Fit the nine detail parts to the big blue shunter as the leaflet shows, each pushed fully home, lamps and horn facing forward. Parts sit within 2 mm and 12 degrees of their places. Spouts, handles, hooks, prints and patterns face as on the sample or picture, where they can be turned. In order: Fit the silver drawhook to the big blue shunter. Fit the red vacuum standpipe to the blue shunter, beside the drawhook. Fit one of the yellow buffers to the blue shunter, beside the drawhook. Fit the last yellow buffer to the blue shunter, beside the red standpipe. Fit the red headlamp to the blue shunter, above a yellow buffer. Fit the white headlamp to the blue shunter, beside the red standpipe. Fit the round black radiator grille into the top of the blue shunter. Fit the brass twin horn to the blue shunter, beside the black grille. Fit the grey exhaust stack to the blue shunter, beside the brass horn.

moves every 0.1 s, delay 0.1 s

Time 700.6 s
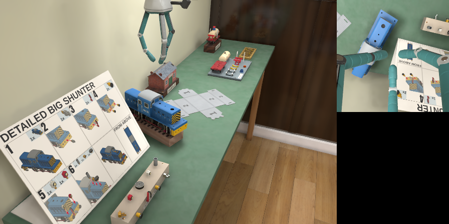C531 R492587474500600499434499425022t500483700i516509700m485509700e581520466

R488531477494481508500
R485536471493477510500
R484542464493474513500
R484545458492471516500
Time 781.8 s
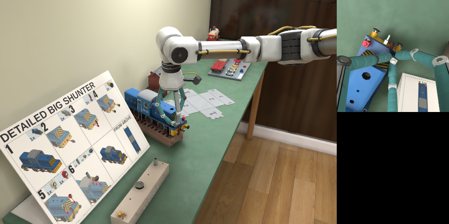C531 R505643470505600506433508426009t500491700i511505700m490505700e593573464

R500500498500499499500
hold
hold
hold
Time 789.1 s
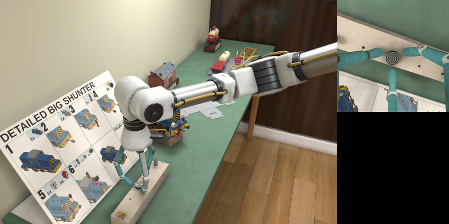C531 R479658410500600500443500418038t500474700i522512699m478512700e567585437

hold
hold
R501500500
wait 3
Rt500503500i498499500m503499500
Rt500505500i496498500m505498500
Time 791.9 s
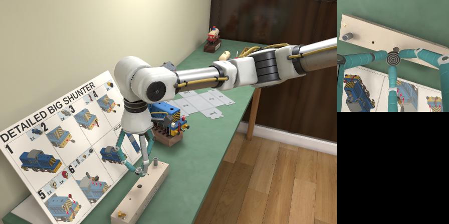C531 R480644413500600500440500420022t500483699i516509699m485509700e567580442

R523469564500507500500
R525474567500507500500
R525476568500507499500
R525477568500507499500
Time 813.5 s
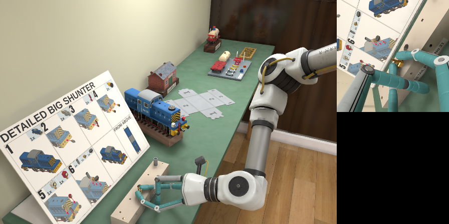C531 R480656403412533535528594481040t500553654i511506700m489507699e580588447

R510487495
R513483494
R512482494
R510484496
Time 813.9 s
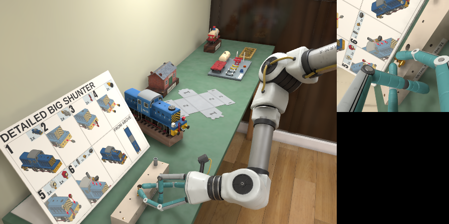C531 R483653403412533535528594481040t500553654i511506700m489507699e582587448

hold
R503494498
hold
hold
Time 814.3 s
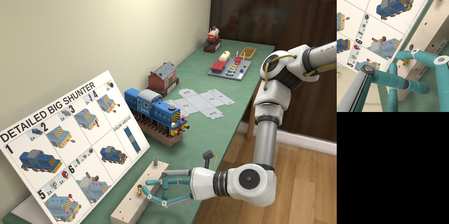C531 R485649402412533535528594481040t500553654i511506700m489507699e583586450

hold
Ri504502500m496502500
hold
Ri503502500
hold
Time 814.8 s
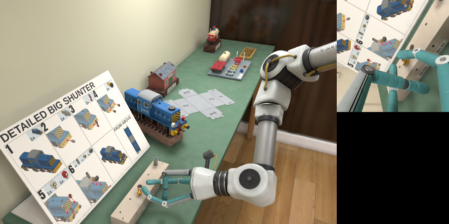C531 R485649402412533535528594481045t500553654i514508700m486509699e583586450

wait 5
R500498499497502497500
R499497499495504494500
R498496500492507491500
R498496500490508489500
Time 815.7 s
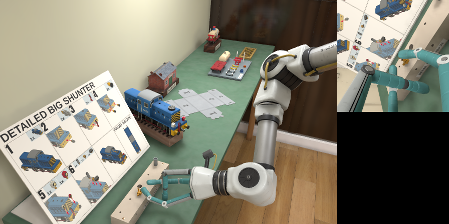C531 R485649402414536535530593478046t500553654i515509700m485509699e582586450

R498496501488509487500e495491503
R497495501486510485500
R497494501485511484500
R497495501484512483500
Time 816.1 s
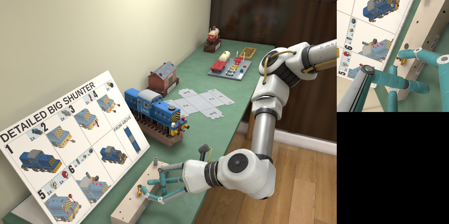C531 R485649403423551538539585464046t500553654i515509700m485509699e581584451

R497494502484512483500
R497494502484512483500
R496495503485512483500
R496495502485512483500
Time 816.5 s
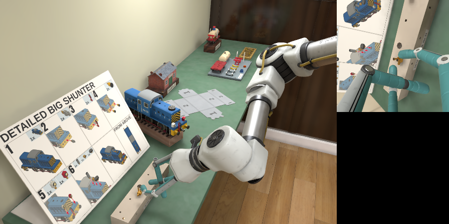C531 R485649404439570536547569445046t500553654i515509700m485509699e579581451

R496495503485512483500
R496495503484512483500
R497496503484512483500
R496496503484512484500
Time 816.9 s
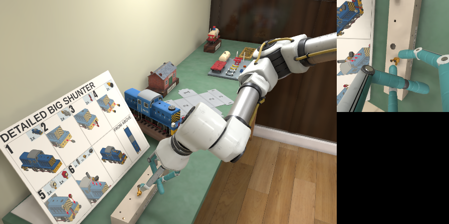C531 R485649405458586530550549429046t500553654i515509700m485509699e575577451

R496497503484512484500
R496497504484512483500
R496497504484512483500
R496497504484512483500
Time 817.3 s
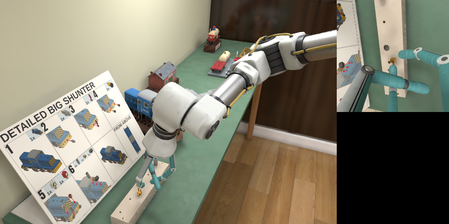C531 R485649405477596518546527416046t500553654i515509700m485509699e572575450

R497497505484512485500
R497497506483513487500
R498498508481513492500
R499498509480514496500
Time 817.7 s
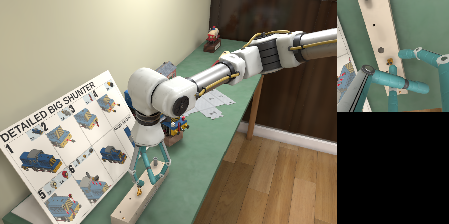C531 R485649406496600502537504407046t500553654i515509700m485509699e568573448

R500499511479514499500
R500498512479515500500
R499499512479515500500
R499500511479515500500e521506512
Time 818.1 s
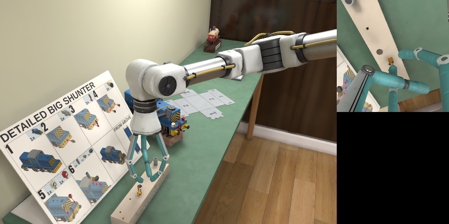C531 R485649408499598480522481404046t500553654i515509700m485509699e573574451

R499502509479515501500
R499505508479515501500
R499506505479515501500
R500508503479515501500
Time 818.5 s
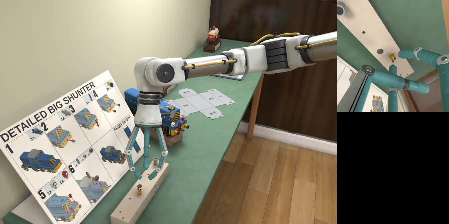C531 R484649410493591459507459409046t500553654i515509700m485509699e580577454

R500508501479515501500
R501509500479515501500
R501510500479515500500
R501510499479515500500
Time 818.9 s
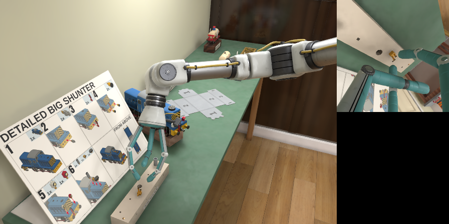C531 R483651410484579441493440421046t500553654i515509700m485509699e586582455

R501510498479515500500
R501509497480515501500
R500510495485511501500
R499510493490507501500
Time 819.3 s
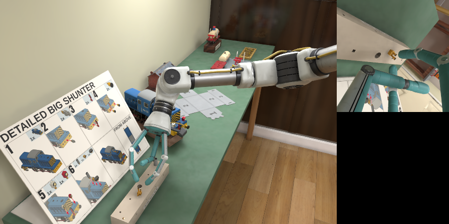C531 R482653409474564428481423439046t500553654i515509700m485509699e592588454

R499508493
hold
R500501497500501500500
hold
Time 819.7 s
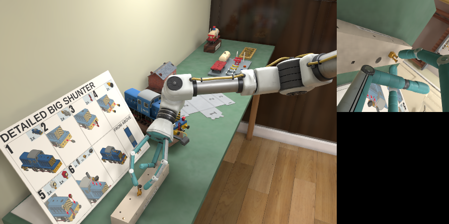C531 R482656407469557424478418447046t500553654i515509700m485509699e593592452

hold
hold
R499501496500499500500
R498503495500498500500
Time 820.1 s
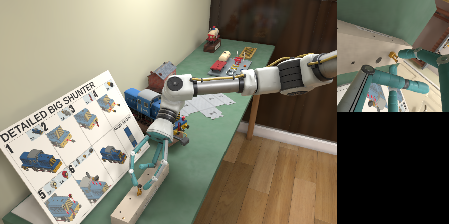C531 R481656407468557425478418447046t500553654i515509700m485509699e594592452

R497505493
R498506494
R499504495
hold
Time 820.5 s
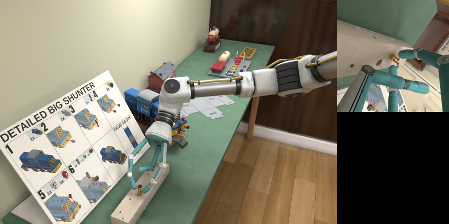C531 R481658406470557424479418447046t500553654i515509700m485509699e592592451

hold
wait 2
Ri497498501m503498501
hold
Ri496498500m503498501
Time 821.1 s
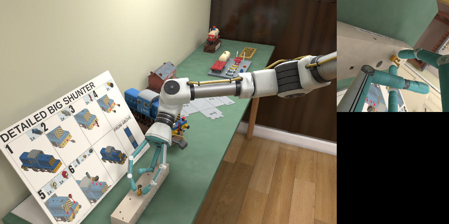C531 R481659405470557424479418447045t500553654i514508700m486509699e591593450

Ri495497499m504497500
Rm505497499
Ri496498499
Ri494497499m507497498
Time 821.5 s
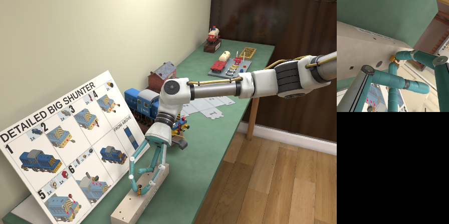C531 R481659405470557424479418447039t500553654i510506700m489506700e591593450

Ri494498499
Ri493498498m508497497
Ri492498497
Ri492499497m508498497
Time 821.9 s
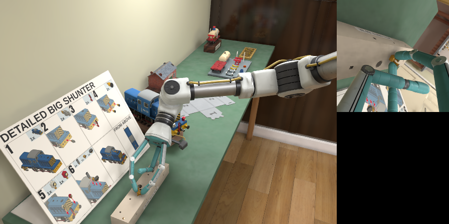C531 R481658405470557424479418447038t500553654i510505700m490505700e591593450

Ri491499498m508499498
hold
hold
R501494499501499500500
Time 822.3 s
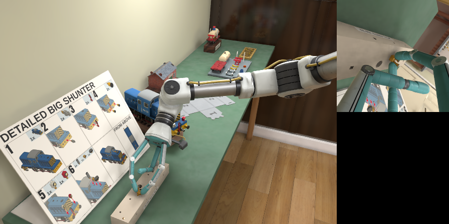C531 R481659405470557424479418447038t500553654i509505701m490505700e591593450

R501489500503498500500
R501479504508495499500e496483511
R502471508514492499500
R504468515519489498500
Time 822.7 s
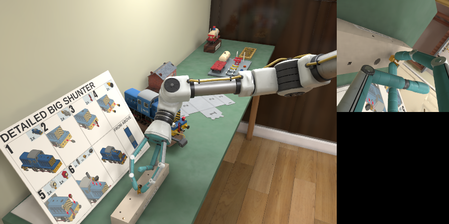C531 R481656406471559425480420444038t500553654i509505701m490505700e591591451

R505469520521488498500
R506473525522487498500
R506477528522487498500
R506480530522487498500
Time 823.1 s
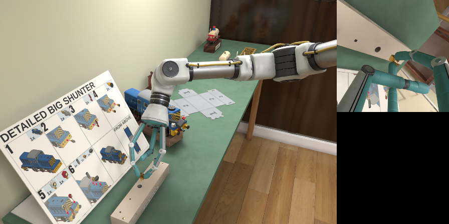C531 R483648412481575436486434427038t500553654i509505701m490505700e588582457

R506482530522487498500
R506482530522487498500
R507482530522487498500
R507482531522487499500
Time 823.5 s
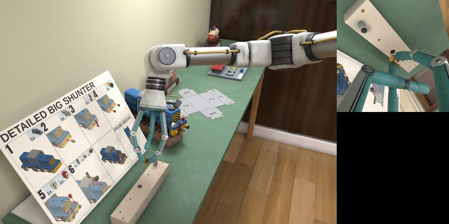C531 R485643423490588454497453412038t500553654i509505701m490505700e584574459

R507483531522487499500
R507483530522487498500
R507484529522487498500
R507484529523488498500e496479505
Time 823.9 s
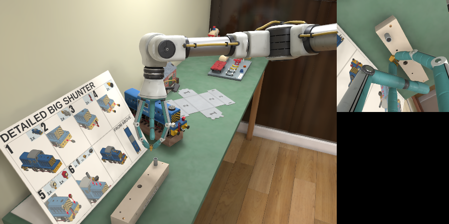C531 R488639435496597475510475404038t500553654i509505701m490505700e582568461

R508484530522487499500e499482506
R509483533521486502500e508484510
R511483535518484505500
R512483538517483507500
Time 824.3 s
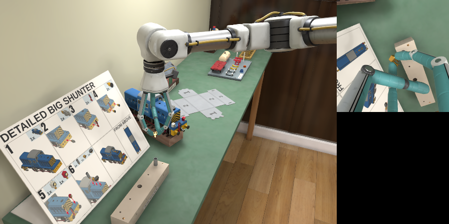C531 R490634447499600498524498403038t500553654i509505701m490505700e581562463

R513482539516483508500
R512482539516482508500
R512482539516482509500
R513483539516482509500
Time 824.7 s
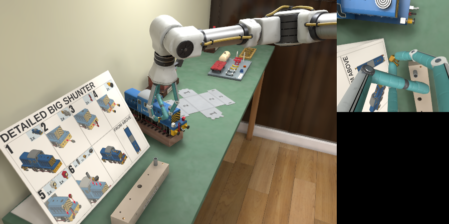C531 R493629460490598515540518410038t500553654i509505701m490505700e590559468

R513483540516482509500
R513484540516482508500
R513487540516482508500
R511499534515483509500
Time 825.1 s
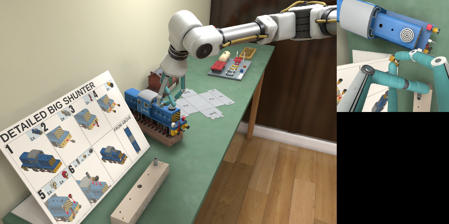C531 R496624474476593528554537425038t500553654i509505701m490505700e603556473

R510513526514484508500
R507522514511488506500
R504522506507492504500
R501515501
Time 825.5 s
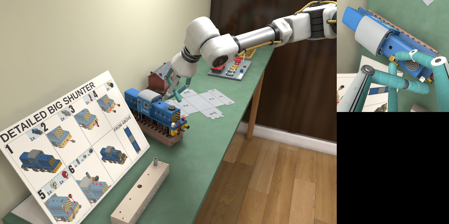C531 R498626485463585537562552442038t500553654i509505701m490505700e614557476

hold
hold
hold
hold
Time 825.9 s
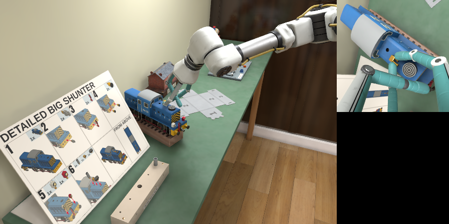C531 R498630486460583538563555445038t500553654i509505701m490505700e616559475

R500499498
hold
R500501498
R501501498
R501502498
R501502499
R501502499499501500500
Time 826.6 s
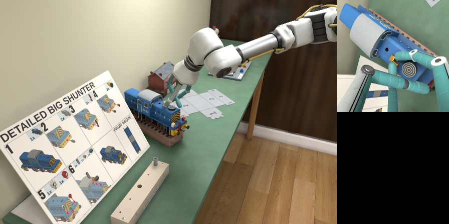C531 R498630485460583538563555445038t500553654i509505701m490505700e616559475

R500502499498501500500
hold
hold
hold
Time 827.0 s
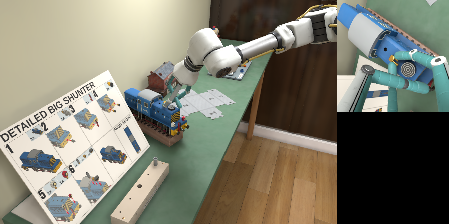C531 R498631485460584537563554444037t500553654i509505701m490505700e616560475

R499500498503500498500
R499500497506500496500
R500501497506500501500
R503502498503500507500
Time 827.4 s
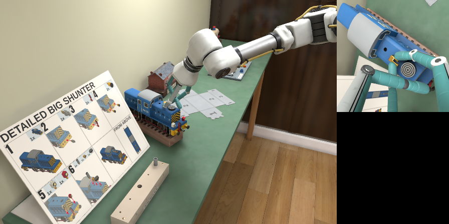C531 R498631485461584538563554445037t500553654i509505701m490505700e615560475

R504501501495500509500
R504500503489500505500
R499498504489500497500
R495497502494500490500e480490500
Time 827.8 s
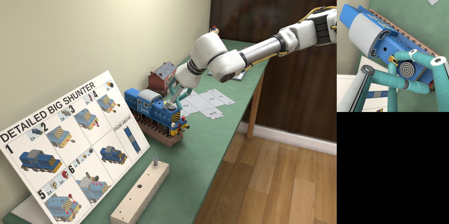C531 R498632485456582537560557444037t500553654i509504700m490505700e619560475

R495498497504500490500e476495498
R497500494510500494500
R501500495508500500500
R503500498502500505500
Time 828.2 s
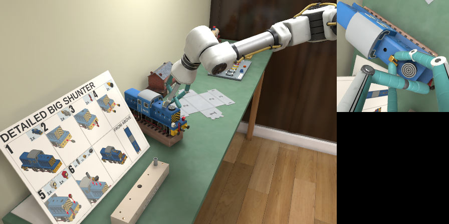C531 R498632486464586536565551443037t500553654i509504700m490505700e613558475

R503499500498500505500
hold
hold
hold
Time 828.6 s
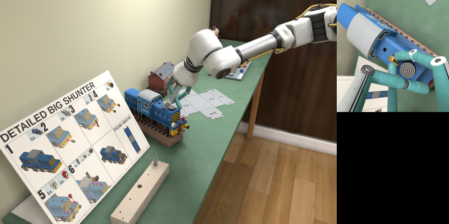C531 R498632486460584537562554444037t500553654i509505701m490505700e616559475

hold
hold
R500500499
hold
R500501499
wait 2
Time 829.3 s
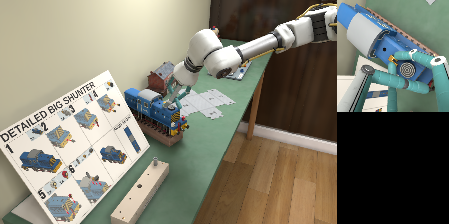C531 R498632485460584537562554444037t500553654i509505701m490505700e616559475

hold
R500500499i503502499m497502500
Rm497502499
Rm497502499
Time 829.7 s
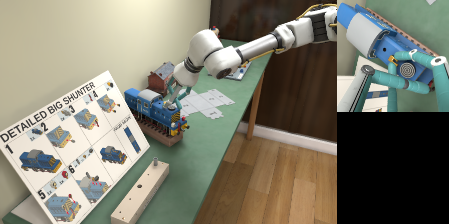C531 R498632485460584537562554444038t500553654i510505700m489505700e616559475

Ri505503501m496503500
Ri507504502m495503502
Ri507504502
Ri506505502m498502502
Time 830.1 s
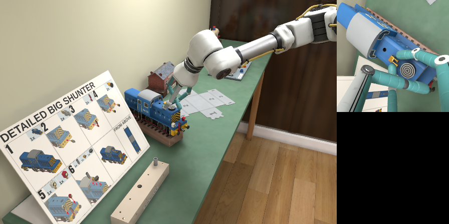C531 R498632486460584537562554444043t500553654i513506700m486507699e616559475

Rm500501501
Ri503505502m501501501
Ri501504502m502501501
Ri499504501m503501500
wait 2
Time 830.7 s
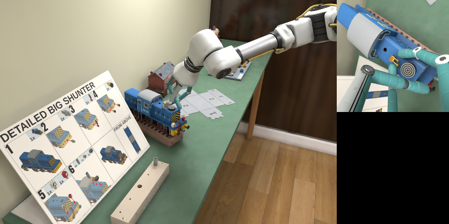C531 R498632485460584537562554444045t500553654i516508701m487507701e616559475

R500500498i499500500m497499499
R499500497m495499499
R500496496i499501500m496499500
R502491495i499502500m500500501
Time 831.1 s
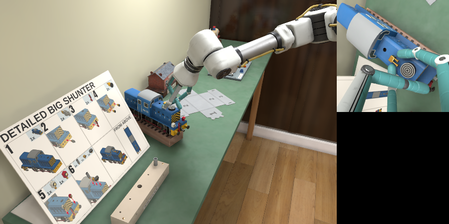C531 R498632485460584537562554444045t500553654i515506700m484506700e616559475

R504486494i499504500m502501500
R505484495i501501500
R504488496
R502493497m499501500
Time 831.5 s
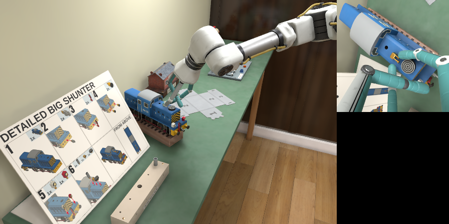C531 R499629484460584537562554444045t500553654i514509700m486507700e616558476

Ri501500499
Rm499501500
hold
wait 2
R500497499498504499500t500472528i495497500m505498500
